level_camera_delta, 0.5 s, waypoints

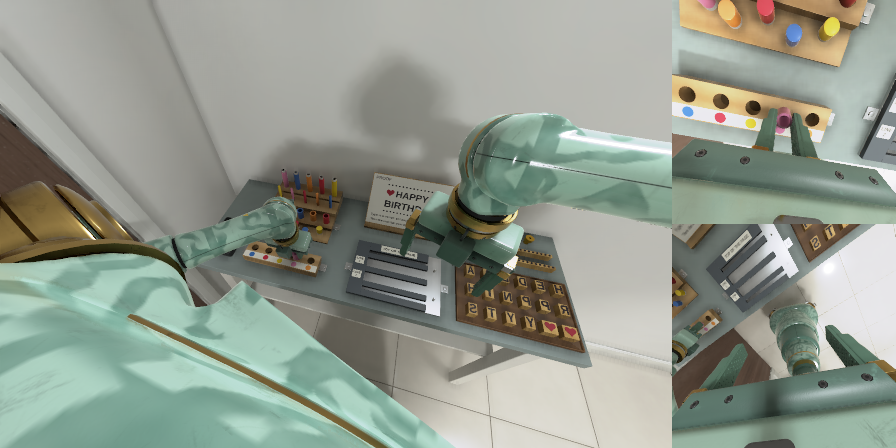R 165 358 195, 0 100 0, 81 0 -59, 110. L -118 634 390, 4 98 17, 96 0 -26, 20. Base. Camera 1488, 0 79 62, 100 0 0

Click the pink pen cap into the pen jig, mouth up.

R500500500 L500517500500500500480 B500500500
